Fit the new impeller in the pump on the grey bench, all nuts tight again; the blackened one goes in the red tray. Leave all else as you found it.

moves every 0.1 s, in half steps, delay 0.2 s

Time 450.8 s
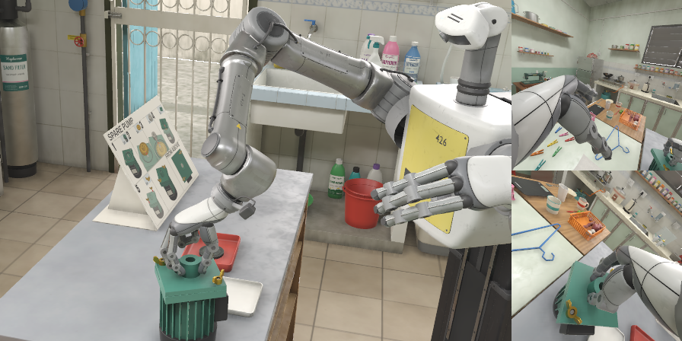C522 R478661512500600499400500499028t515527634i526567634m512576636r489547560e507560585 L555583431433562541569532564104t509510633i525388635m507387635r489387631e636639410

Rm502499500
Rt500501499i499499499m501499499
Rt500500499i499499499m501501499
Rt500497499i498504499m498505499r500499503
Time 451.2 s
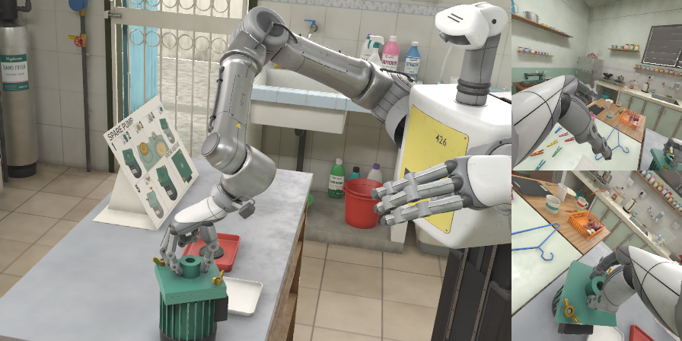C522 R478661513500600499400500500036t514523634i527572635m515578636r489547560e507560585 L555583431433562541569532564104t509510633i525388635m507387635r489387631e636639410

Rt499495500i499509500m496507500r500499505
Rt499493500i498513500m495507500r500499506
Rt499496501i499509501m495503500r500499506
Rt500499501i499503501m496500500r501499505
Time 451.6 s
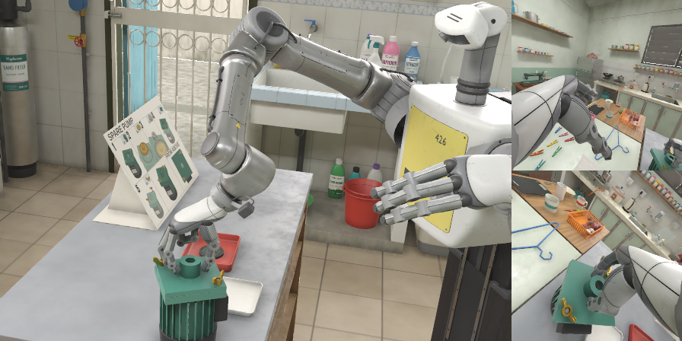C522 R478662514500600500400500500047t513519633i526579635m512584635r489546564e507560585 L555583432433562541569532564104t509510633i525388635m507387635r489387631e636639410

Rm498498500r501498504
Ri500499500
R502498504
hold
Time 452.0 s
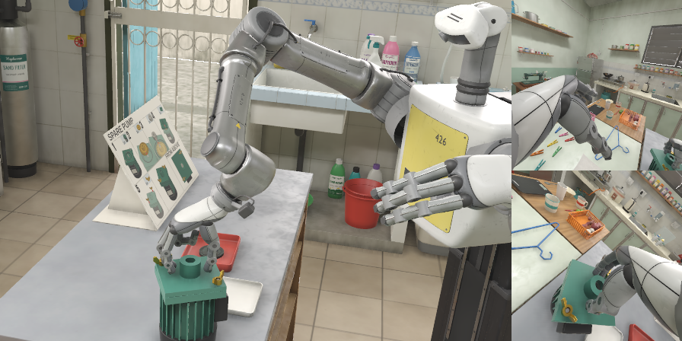C522 R478662514500600500400500500053t513516634i525585636m507585635r490543571e507560585 L555583431433562541569532564104t509510633i525388635m507387635r489387631e636639410

R500496504
R500488504
R502480502
R504468500
R502460500
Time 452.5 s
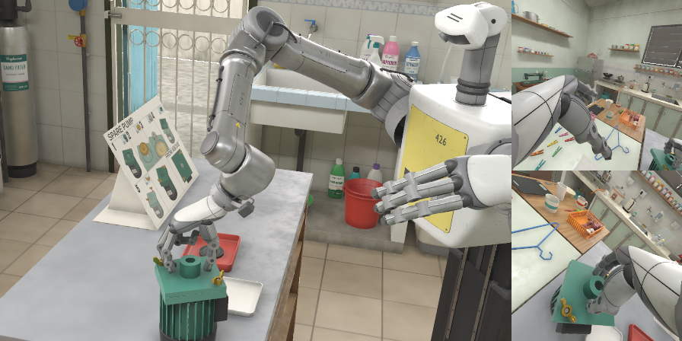C522 R478660514500600500400500500052t513516634i525585635m507585635r490543571e507559586 L555583431433562541569532564104t509510633i525388635m507387635r489387631e636639410

R502458494
R502462490
R502474494
hold
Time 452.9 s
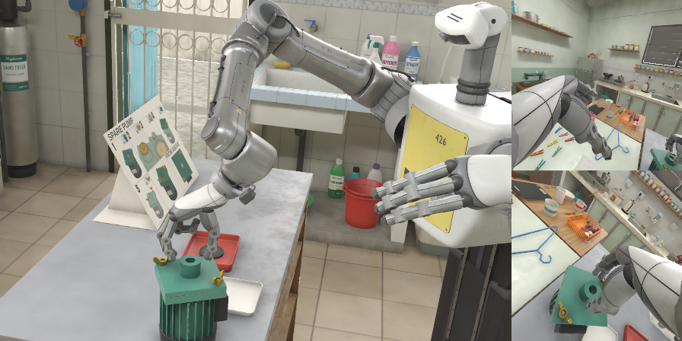C522 R478653513500600500400500500052t513517634i525585635m507585635r490543571e509555587 L555583431433562541569533564104t509510633i525388635m507387635r489387631e636639410

hold
R500498502
R500498500t500501500i500499500m500499500
R500498484t501505500i500495500m500495500
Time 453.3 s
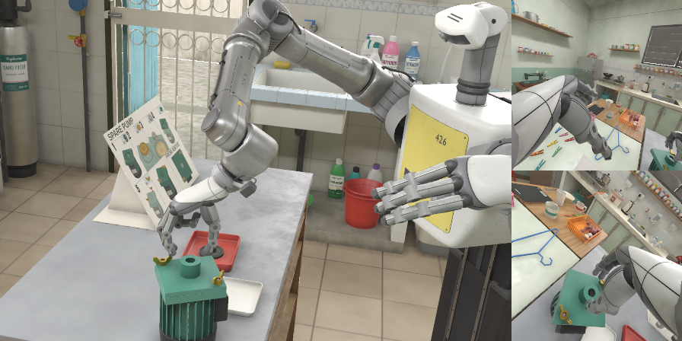C522 R478651512500600500400500500052t513517634i525585635m507585635r490543571e509554587 L555583431433562541569532564104t509510633i525388635m507387635r489387631e636639410

R498498464t501508500i500492500m500492500
R496500438t502510500i500490500m500490500
R494502418t502511500i500490500m500490500
R494520420t502510500i500489500m500489500
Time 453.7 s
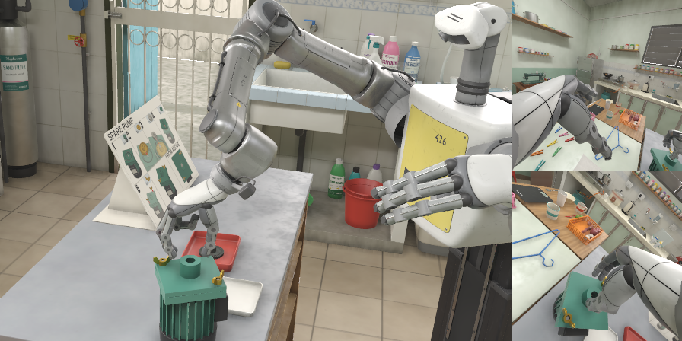C522 R477650507500600500400500500040t514523634i525578635m507578635r490543571e510557581 L555583432433562540569533564104t509510633i525388635m507387635r489387631e636639410

R494542434t501506500i500495500m500495500
R498556462i500495500m500496500
R500560488t500502499i500498499m499498499
R502550504t501516495i499491497m499491497r500500498
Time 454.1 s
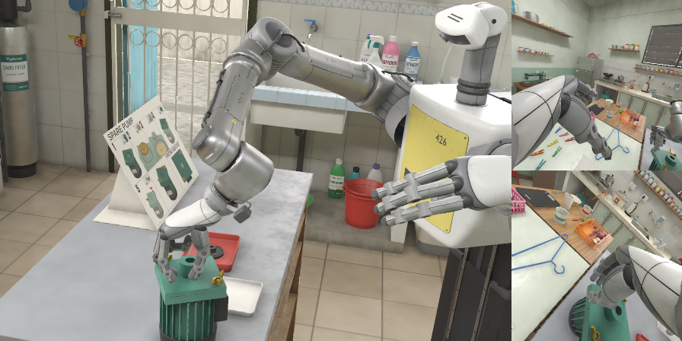C522 R476657491501600501400501500018t516533634i525568636m507567635r490543571e511567568 L555583431433562540569532564104t509510633i525388635m507387635r489387631e636639410

R502536506t500502500i500499500m500499500r500500501
R500518508t500506498i500497499m500497499r499500500
R498506514t499493502i501504501m500504501r500500501
R496498516t499496502
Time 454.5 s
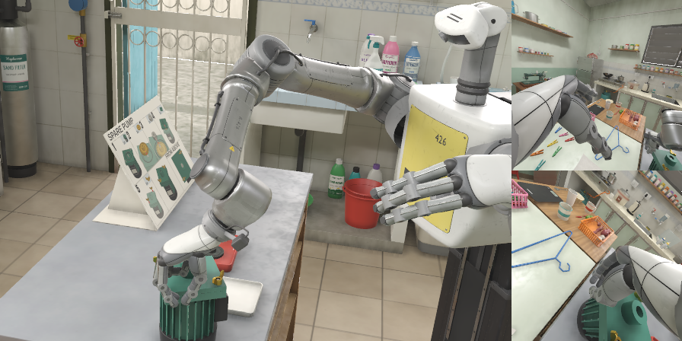C522 R476666490500600500400500500006t517541633i525563634m507563634r490543571e510572566 L555583432433562540569533564104t509510633i525388635m507387635r489387631e636639410

R494498514t499495502m500503501
R490498512m500501501
R488498514
R486498516
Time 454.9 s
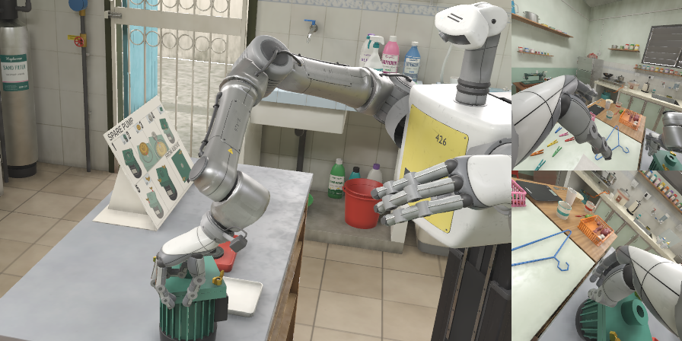C522 R475667492500600500400500500013t516536634i526565635m507564634r490543571e509572568 L555583431433562541569532564104t509510633i525388635m507387635r489387631e636639410

R484498518m500504502
R482498522
R480498524m500508503e498500504
R480500524m499509503
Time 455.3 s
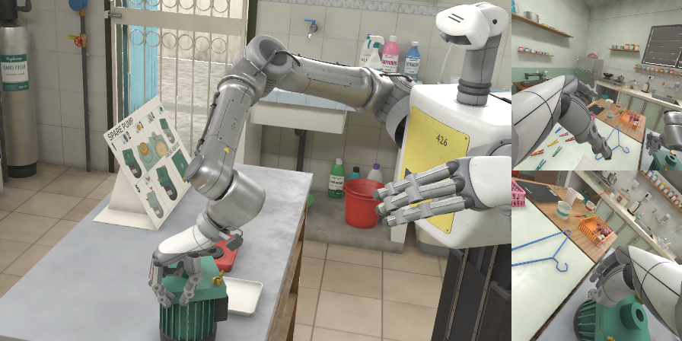C522 R473667493500600500400500499011t516536634i526565635m507560634r490543571e509572570 L555583431433562541569532565104t509510633i525388635m507387635r489387631e636639410

R482500524m499509503
R484502524m499509503
R484502524m499509504
R486502524m499509504
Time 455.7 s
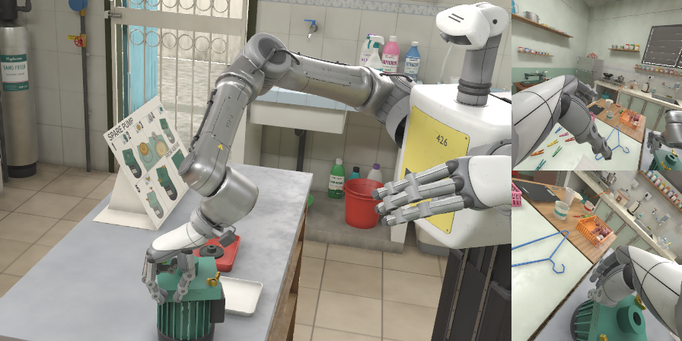C522 R470666495500600499400500499012t516536634i526565635m507562634r490543571e508571572 L555583431433562541569532564104t509510633i525388635m507387635r489387631e636639410

R486502524m499510504
R488504522m498510504
hold
R494504512
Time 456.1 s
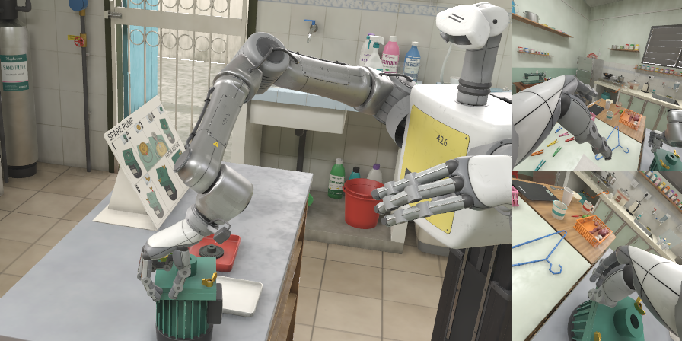C522 R467666497500600499400500499013t516536634i526565635m507564635r490543571e507571573 L555583431433562541569532564104t509510633i525388635m507387635r489387631e636639410

R494504506m499510504
R494498500
R496488496
R498474494m500507502
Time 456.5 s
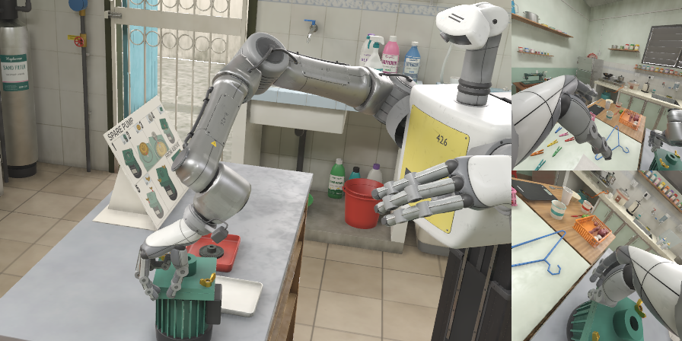C522 R467666497500600500400500499013t516536634i526565635m506565635r490543571e508572573 L555583431433562541569533564104t509510633i525388635m507387635r489387631e636639410

R502460494m500501500
R502446498m501494498
R502438502m501492497
R502440502
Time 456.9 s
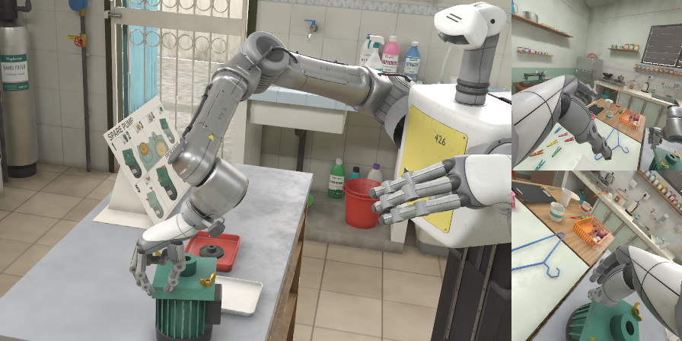C522 R466660496500600500400500500017t516536634i526565635m506573638r490543571e509568573 L554583432433562541569532564104t509510633i525388635m507387635r489387631e636639410

R502452502m500497499
R500472504
hold
hold
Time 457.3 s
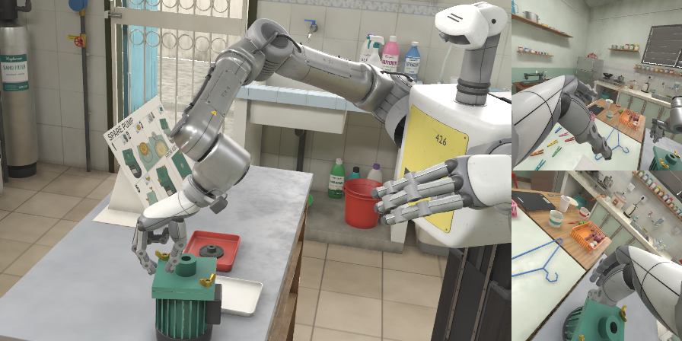C522 R466650496500600500400500500014t516536634i526565635m507566636r490543571e509564575 L555583431433562541569532564104t509510633i525388635m507387635r489387631e636639410

hold
R514492514498496502500t499497500i500503501m500504500
R526486530496492504500t499493500i500507501m500507500
R538476546494486508500t498491500i500510500m500510500
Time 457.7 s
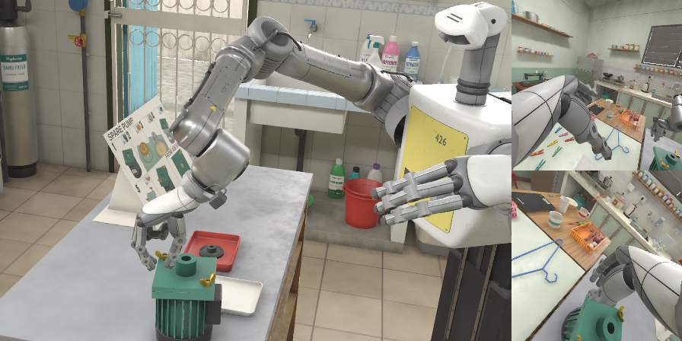C522 R467649496500600499400500499015t516535634i526566635m507566636r490543571e509562576 L555583431433562541569532564104t509510633i525388635m507387635r489387631e636639410

R548472560494482510500t498490500i500510500m500509500
R558466572492474514500m500506500
R566464578492468516500
R570464580492466518500
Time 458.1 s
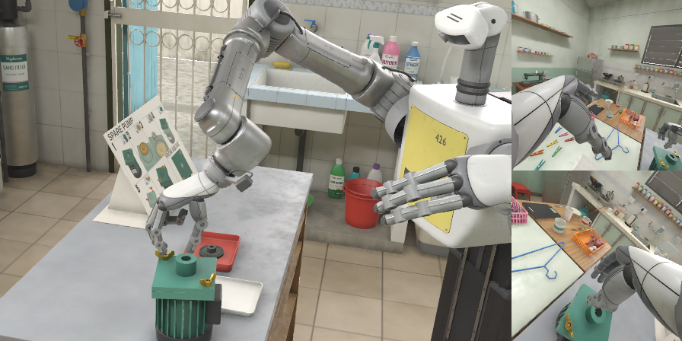C522 R475643507492599494401491485038t514524634i526578636m507578636r490543571e511550590 L555583431433562541569532564104t509510633i525388635m507387635r489387631e636640410

R568466580492468518500
R566466580494470518500
R562466576494472518500e524466582
R554472564496478514500e522474568
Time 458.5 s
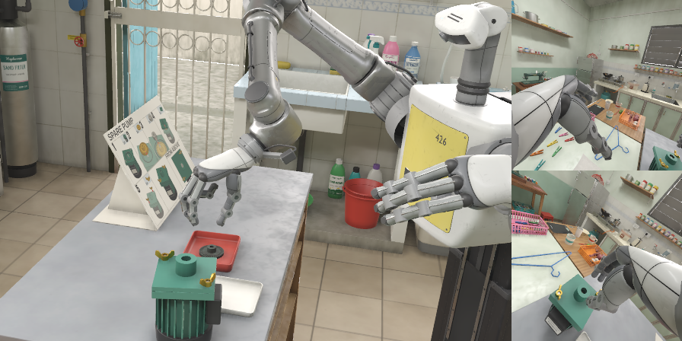C522 R487637521482597485409478466040t514523634i526579636m507578636r490543571e514542605 L555583431433562541569532564104t509510633i525388635m507387635r489387631e636640410

R542478550500486508500
R524488528500494504500
hold
hold
